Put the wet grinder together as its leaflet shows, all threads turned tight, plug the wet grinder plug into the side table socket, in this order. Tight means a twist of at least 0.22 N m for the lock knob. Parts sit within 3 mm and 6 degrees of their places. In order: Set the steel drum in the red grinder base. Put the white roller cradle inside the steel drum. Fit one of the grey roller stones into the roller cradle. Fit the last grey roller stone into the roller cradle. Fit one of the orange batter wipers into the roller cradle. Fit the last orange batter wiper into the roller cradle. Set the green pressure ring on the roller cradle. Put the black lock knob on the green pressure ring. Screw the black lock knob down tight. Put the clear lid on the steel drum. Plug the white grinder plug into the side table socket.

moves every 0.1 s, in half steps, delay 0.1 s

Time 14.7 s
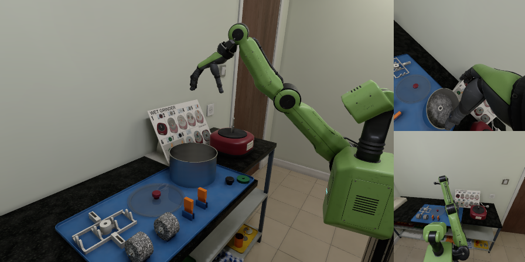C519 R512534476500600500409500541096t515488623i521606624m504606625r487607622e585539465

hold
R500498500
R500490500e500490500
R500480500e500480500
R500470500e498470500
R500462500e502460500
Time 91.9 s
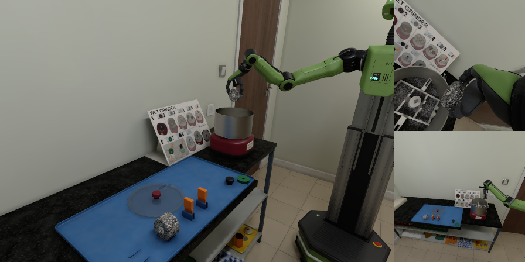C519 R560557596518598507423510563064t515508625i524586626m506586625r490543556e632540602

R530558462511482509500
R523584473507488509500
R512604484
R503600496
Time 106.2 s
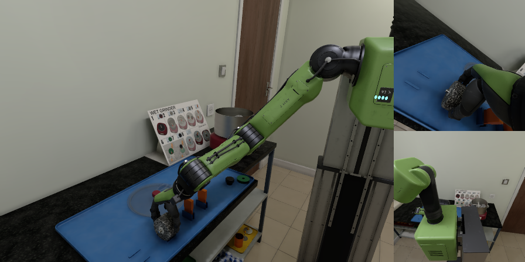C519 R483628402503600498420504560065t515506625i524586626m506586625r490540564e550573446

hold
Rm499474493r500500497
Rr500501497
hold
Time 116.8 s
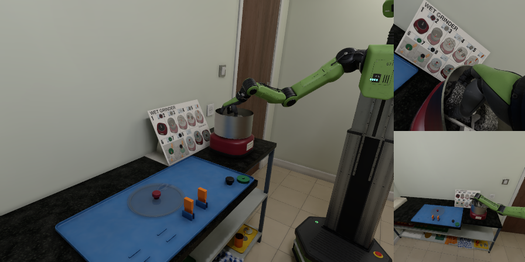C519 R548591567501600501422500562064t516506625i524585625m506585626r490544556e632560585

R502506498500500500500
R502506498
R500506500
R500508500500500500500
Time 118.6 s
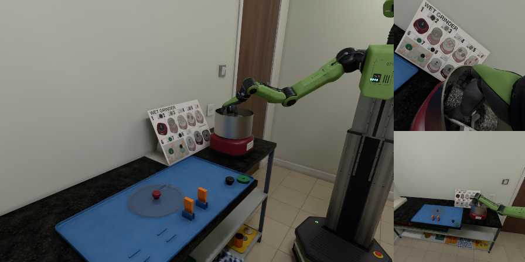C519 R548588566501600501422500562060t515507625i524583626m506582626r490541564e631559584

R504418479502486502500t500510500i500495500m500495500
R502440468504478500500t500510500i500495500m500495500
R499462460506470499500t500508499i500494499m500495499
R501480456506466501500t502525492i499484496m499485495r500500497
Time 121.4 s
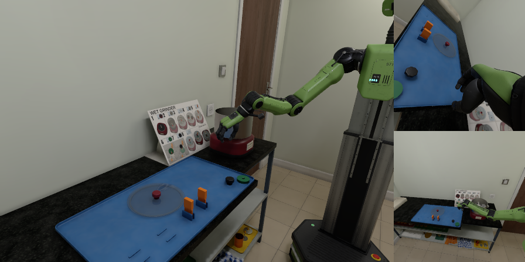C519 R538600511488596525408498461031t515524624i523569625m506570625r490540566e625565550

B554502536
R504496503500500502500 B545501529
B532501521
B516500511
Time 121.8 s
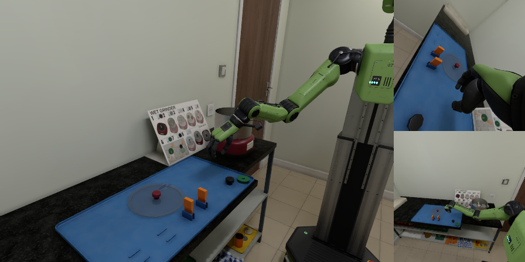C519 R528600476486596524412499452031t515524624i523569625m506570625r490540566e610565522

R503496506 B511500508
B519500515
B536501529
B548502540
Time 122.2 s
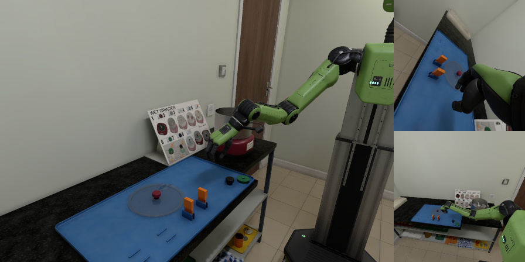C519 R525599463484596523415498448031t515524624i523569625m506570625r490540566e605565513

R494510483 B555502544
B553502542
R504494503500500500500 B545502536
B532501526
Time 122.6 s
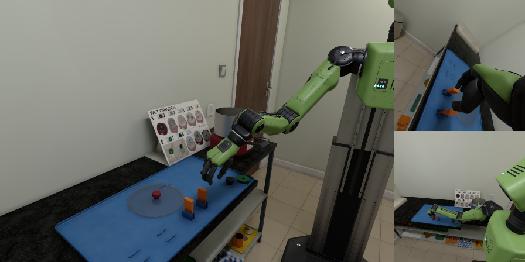C519 R520601421482596521422499438031t515524624i523569625m506570625r490540566e595566483

B516501511
R501498508
hold
hold
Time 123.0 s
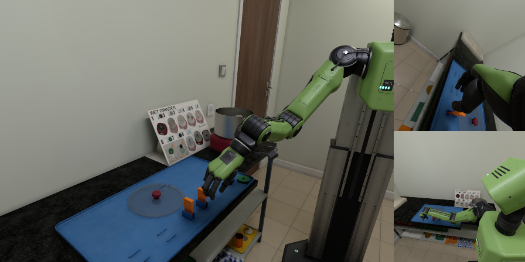C519 R520601405481596521425499434031t515524624i523569625m506570625r490540566e592565470

hold
hold
hold
hold
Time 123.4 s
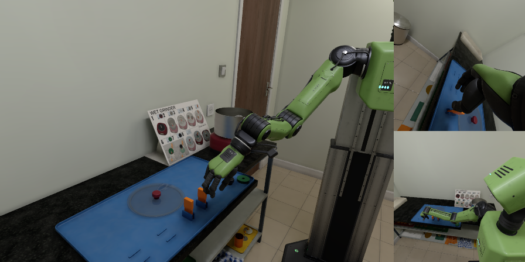C519 R521600407481596520424499435031t515524624i523569625m506570625r490540566e592566471

R500498502
hold
hold
R480514517507492507500 B500500500
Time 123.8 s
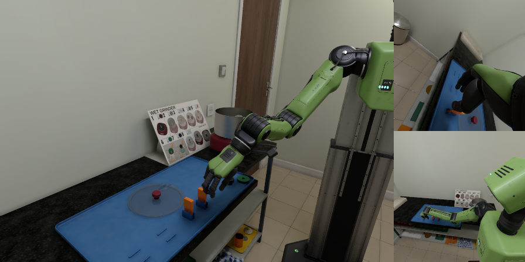C519 R521600406481596520424499434031t515524624i523569625m506570625r490540566e592565471

R462528535514484514500
R451538544516480516500
R453540540516480516500
R454540538516482514500
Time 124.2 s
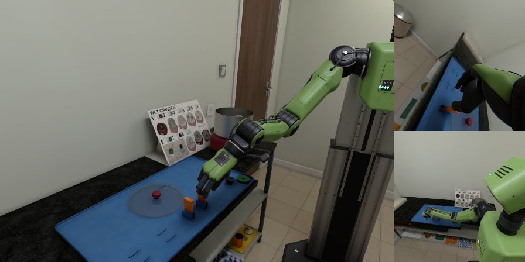C519 R514605412471592526431499428031t515524624i523569625m506570625r490540566e590566474

R460538533514484512500
R476524521507490509500
R491510509502496504500
hold
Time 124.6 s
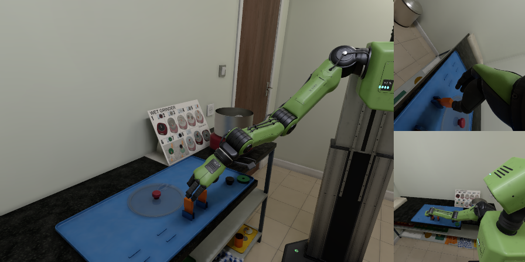C519 R506612419461587530439500421031t515524624i523569625m506570625r490540566e589565477

hold
hold
hold
hold
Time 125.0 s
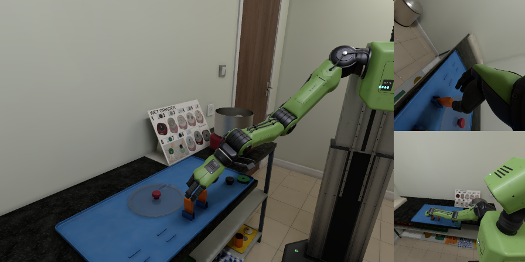C519 R505612419460587530439500420031t515524624i523569625m506570625r490540566e589565477

R500500500
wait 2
R495518507500498502500
R488536514502496502500
R482544518
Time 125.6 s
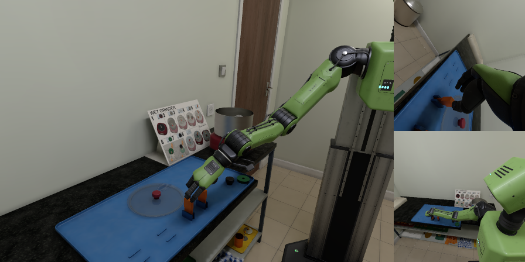C519 R505615420459586530440500420031t515524624i523569625m506570625r490540566e589565477

R480540515
R485532512
R489522507
R495514505
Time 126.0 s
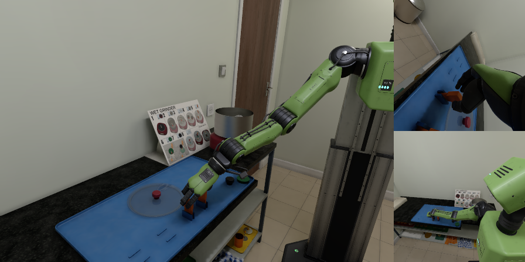C519 R501622423459586531441501419031t515524624i523569625m506570625r490540566e588564475

R496508502
R498504500
hold
hold
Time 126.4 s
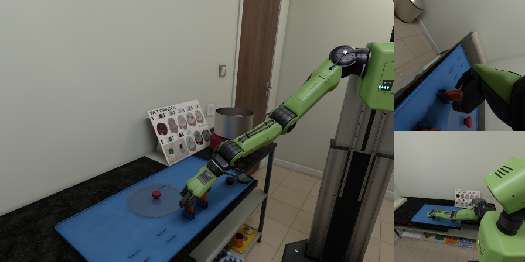C519 R500624423459586530441500419031t515524624i523569625m506570625r490540566e588563474

hold
Rt500505500i500496500m500496500
hold
Ri500496500m500496500
Rt500503500i500496500m500496500
Rt500503500i500496500m500496500
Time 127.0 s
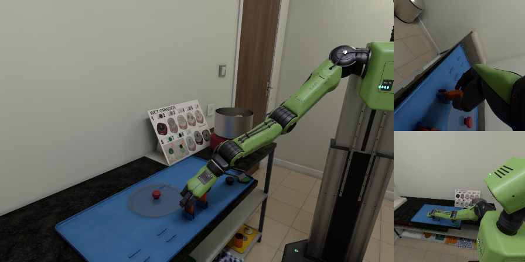C519 R500624423459586530441500419022t515528624i523565625m506566625r490540566e588563474

Rt500503500i500495500m500496500
Rt500503500i500495500m500496500
Rt500503500i500495500m500496500
Rt500503500i500495500m500496500
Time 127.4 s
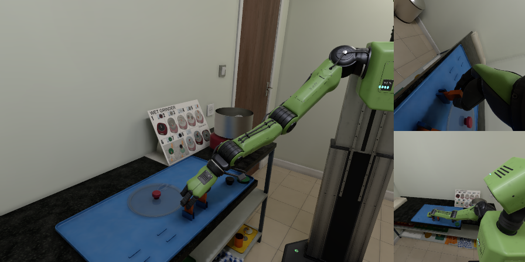C519 R500624423459586530441500419014t515531624i523560625m506561625r490540566e588563474

Rt500499500i500500499m500496500
Rt500501500i500498500m501500500
Rt501507498i499496499m500499499r500500499
Rt501512496i499494498m500498498r500500497
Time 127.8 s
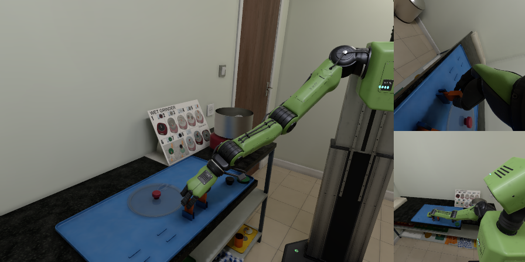C519 R500624423459586530441500419012t515531625i524558625m506558625r490540566e588563474

Rt501514496i499493498m499495498
Rr500500497
Rt501512497i499492498r500500497
Ri498492497
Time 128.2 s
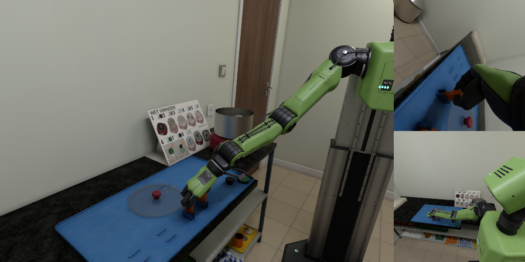C519 R500624423459586530441500419010t515534624i524558626m506558625r490540563e588563474

Rr500500497
hold
R500494500i499493497r500501497
R500486500500500502500
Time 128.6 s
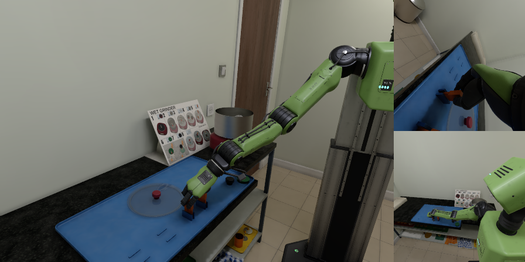C519 R500624423459586530441500419010t515533624i523558626m506558625r490540560e588563474

R500478500
R502476500500500502500r500501498
R501468508500500504500
R499454524499500510500
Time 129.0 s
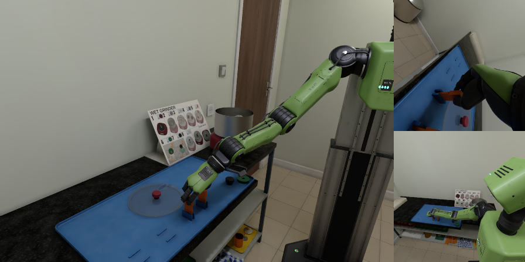C519 R500620423458585531441500419010t515533624i524558625m506558625r490542557e588564476

R496450547496500519500
R495464575493496523500
R497474589489492526500
R497470591487488526500
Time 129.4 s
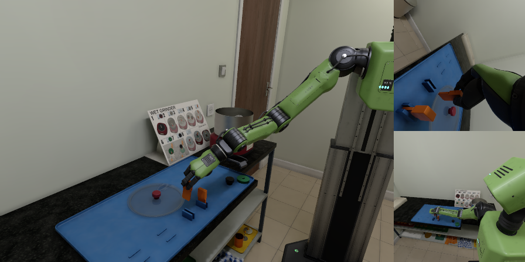C519 R499611435446580527443489419010t515533624i524558625m506558625r490542556e588568492

R494458583487484522500
R489446576488480520500
R482436567492476515500
R476428553493474511500
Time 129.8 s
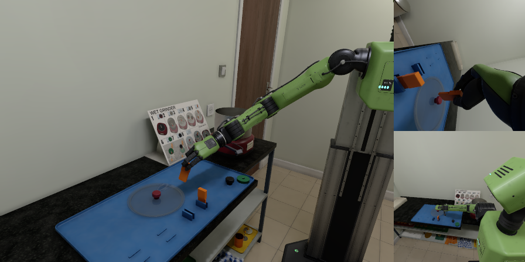C519 R497603450433573515454474415010t515533624i524558625m506558625r490542556e585561521

R475422539497472506500
R473416525500470502500
R473412511502470498500
R474410499505470493500
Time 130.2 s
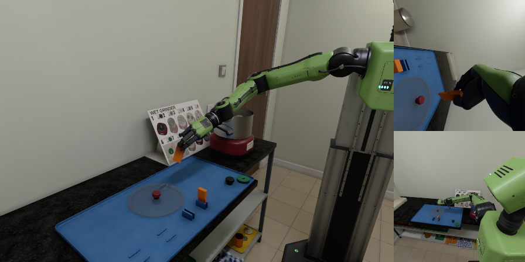C519 R491584458427569496477470408010t515533624i524558625m506558625r490542556e576535535

R474408487507472489500
R475404477510476487500
R476402471512480486500
R479402464512482486500
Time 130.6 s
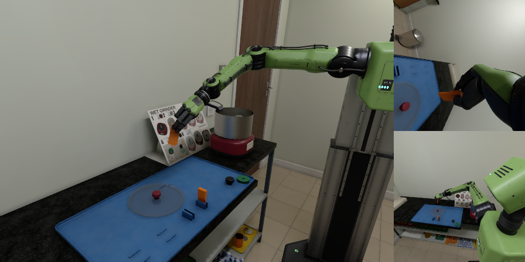C519 R486565455435575487493476403010t515533624i524558625m506558625r490542556e568506529

R481402462513486488500
R483402462513490488500
R488424469509494491500
R496460484
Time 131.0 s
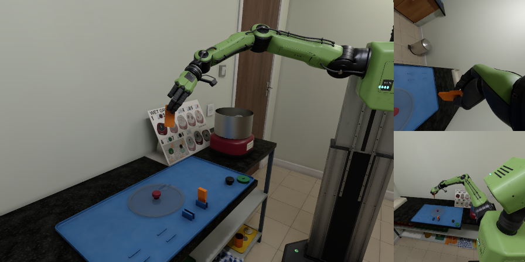C519 R482545447443581488501485401010t515533624i524558625m506558625r490542556e566487514

hold
hold
hold
hold
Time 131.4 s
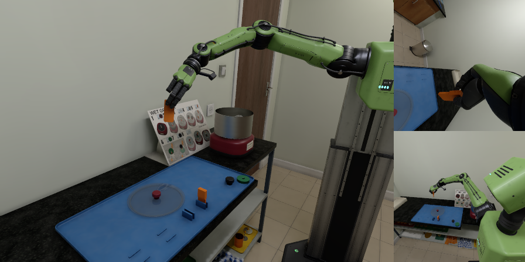C519 R482543446444582488501486401010t515533624i524558625m506558625r490542556e566484510

hold
R502498498
Rm500494497r500501500
hold
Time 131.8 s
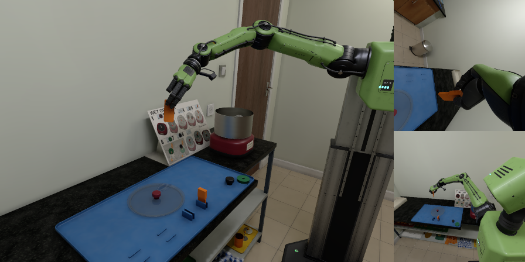C519 R482543446444582488501486401010t515533624i524558625m506558625r490542556e566484510

hold
hold
B498500499
B492500496
B482500491
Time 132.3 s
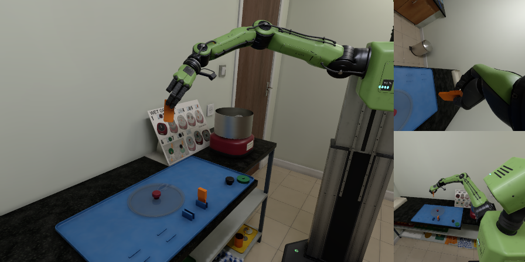C519 R482543446444582488501486401009t515533624i524557625m506558625r490543556e567484510

B472500487
B462501483
B454501478
R503498506 B447501475
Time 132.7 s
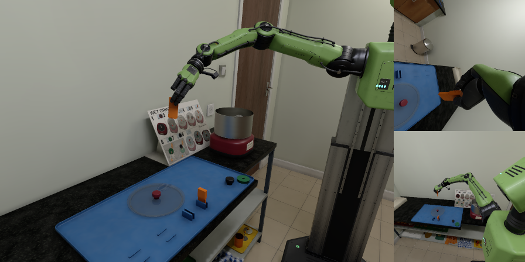C519 R485543463444582490497486401009t515533624i524557625m506558625r490543556e572484524

B441501473
B436502469
B431502467
B429502467
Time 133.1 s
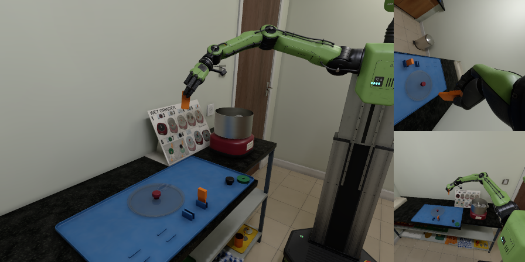C519 R495543501443582495489486402009t515533624i524557625m506558625r490543556e587484555

B428502467
B429502465
B429502466
B433502468
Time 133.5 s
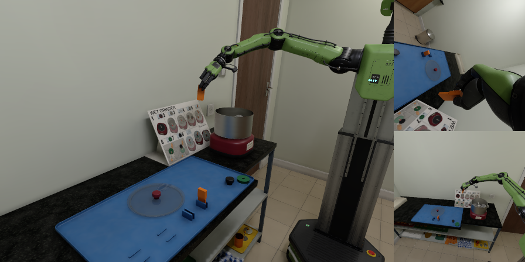C519 R513543547443582500480486403009t515533624i524557625m506558625r490543556e609484591

B437502470
B443502473
B450501477
B458501481
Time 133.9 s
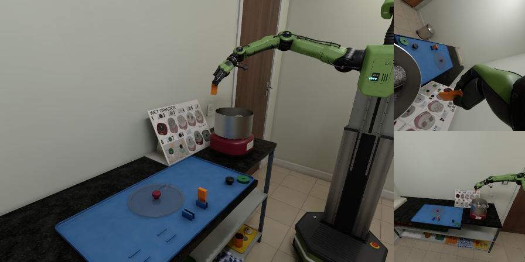C519 R529543582443582505472486405009t515533624i524557625m506558625r490543556e631484621

B466501485
R497502492 B476501488
B485500494
hold
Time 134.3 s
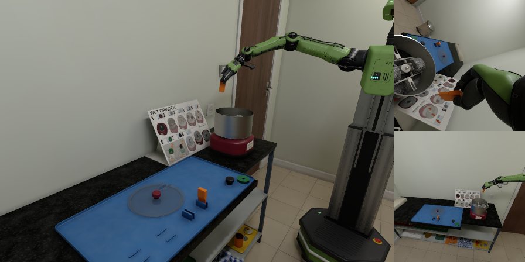C519 R543542605443582508467486407009t515533624i524557625m506558625r490543556e644484637

R495502495
hold
hold
hold
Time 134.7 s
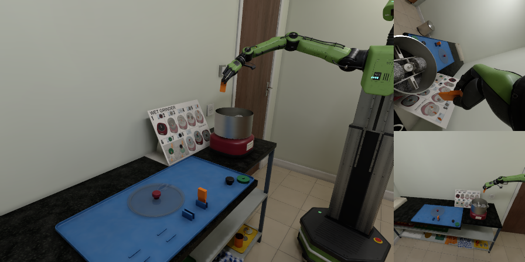C519 R544543607443582508466486407009t515533624i524557625m506558625r490543556e646484638

hold
hold
hold
Rt502513496i499494498m500495498
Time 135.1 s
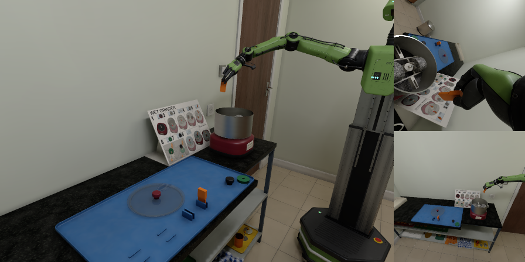C519 R544543608443582508466486407009t515533624i524557625m506558625r490543556e646484638

R500506500e500506500
R502520500e500522500
R502538500e500536500
R500546500e500544500
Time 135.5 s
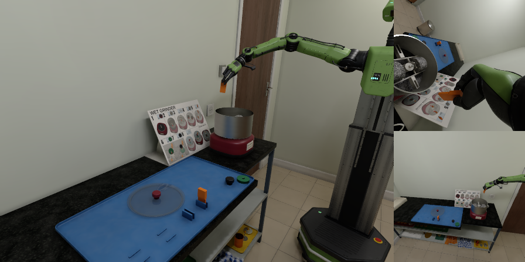C519 R545545608443582508466486407009t515533624i524558625m506558625r490543556e646486638

R498548500e500546500
R498538500e500542498
R500520500e500526498
hold
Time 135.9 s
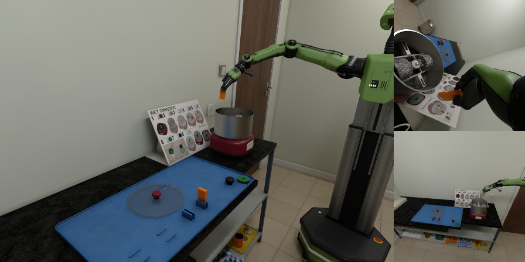C519 R544554608443582509466486407009t515533624i524558625m506558625r490543556e646495638

R502498498
hold
hold
R499502494502500498500
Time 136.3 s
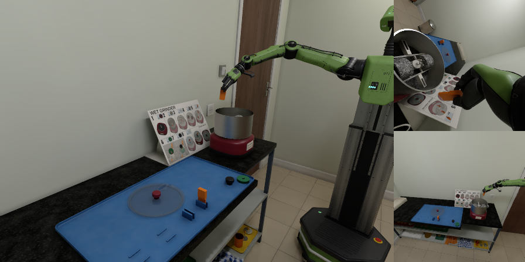C519 R544555608443582508466486407009t515533624i524558625m507558625r490543556e646496638

R496506466509504493500
R490512433515508488500
R487522409516512486500
R485532409515514488500
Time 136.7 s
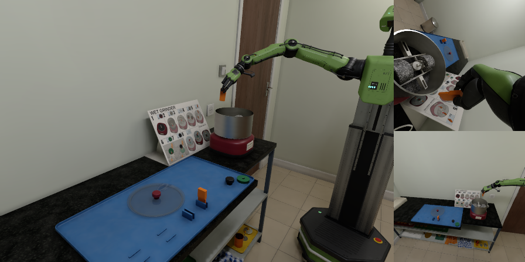C519 R544556602447584514463493407009t515533624i524558625m506558625r490543556e643493630

R490554437509518493500
R496578468503522496500
R499590490502524498500
R500586498500524500500
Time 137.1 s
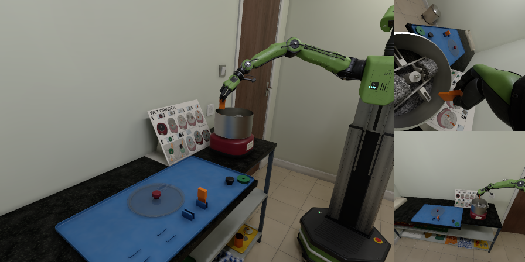C519 R542567588456586527451502413009t515533624i524558625m507558625r490543556e637494612

R500554498500516502500
R502520498
hold
hold
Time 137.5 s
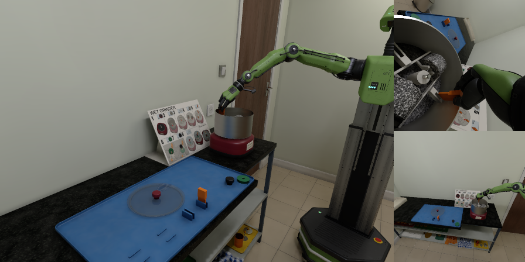C519 R541580588459585532441503419009t515533624i524558625m507558625r490543556e635500606

hold
hold
hold
hold
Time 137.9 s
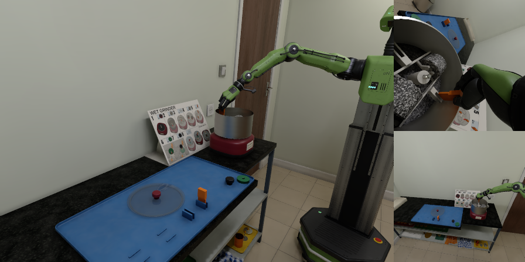C519 R541579588459585532441502419009t515533624i524558625m507558625r490543556e635499607

R500500500
R500502500
R500504500
R500504500e500506502
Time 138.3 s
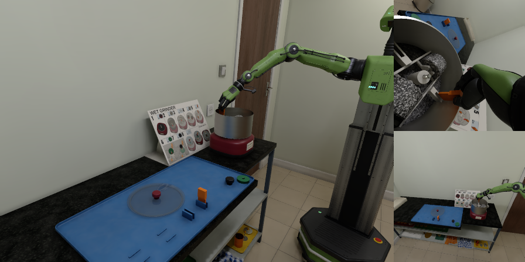C519 R541579588459585533441503419009t515533624i524558625m507558625r490543556e635500606

R502506500e500508502
R502506500e500510502
R500506500e500508500
R500506500e500510500
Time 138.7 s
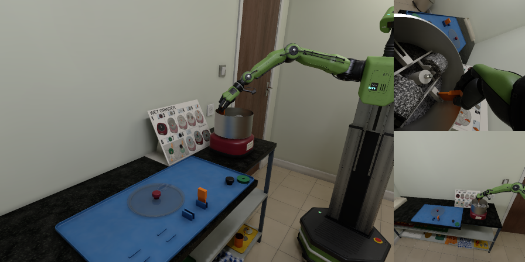C519 R542581588459585532441503419009t515533624i524558625m507558625r490543556e635501607

R500508500e500510500
R500508498t503513496m499494497e500510500
R500510500e500510500
R502510500e500510500
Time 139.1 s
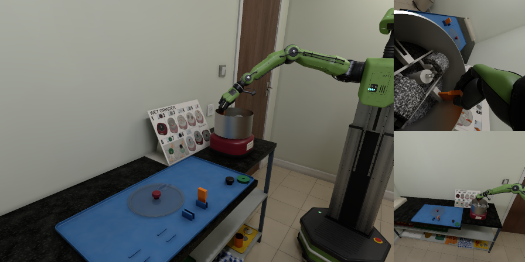C519 R541582588459585532441503419009t515533624i524558625m506558625r490543556e635503607

R502510500e500510500
R500510498e500512500
R500510500e500512500
R500510500e500512500
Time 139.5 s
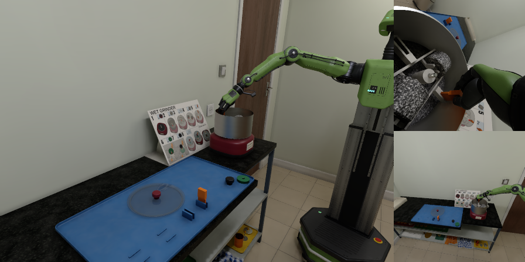C519 R542585588459585532441503419009t516533624i524558625m506558625r490543556e635505607

R500508500e500510500
R500510498e500512500
R500510498e500510500
R502510500e500512502
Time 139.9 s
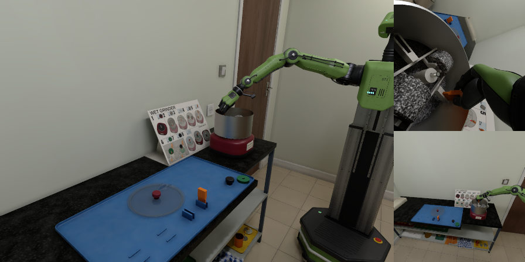C519 R541587588459585532441503419009t516533624i524558625m506558625r490543556e635507607

R500508500e500508500
R500508500e500510500
R502508500e500510502
R502508500e500508500
